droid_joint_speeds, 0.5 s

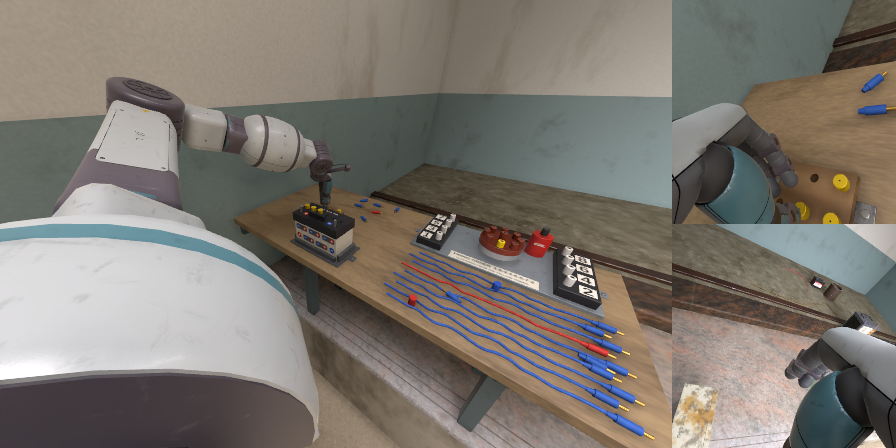R joints 115 39 -44 99 57 -106 42, 805 -215 359, 0 0 -100, 100 -1 0, 119, tips 21 -14 152, 30 130 154, 6 130 155. L joints 73 110 -63 92 67 -54 77, 452 931 70, 0 0 -100, -26 -96 0, 16, tips 22 -40 153, 34 -76 155, 9 -76 155. Torso joints 344. Base. Head 70 31. Camera 193 85 497, 29 80 -52, 94 -34 0

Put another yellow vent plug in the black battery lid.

[0.00, 0.00, 0.00, 0.00, 0.00, 0.00, 0.00, 0.00, 0.000, 0.000, 0.000, 0.000, 0.000, 0.000, 0.000, 0.000, 0.000, 0.04, -0.04, -0.08, -0.01, -0.05, 0.02, 0.04, 0.81, 0.000, 0.006, 0.000, 0.000, -0.006, 0.000, 0.000, -0.006, 0.000, 0.001, 0.000, 0.000, 0.000, 0.00, 0.00]
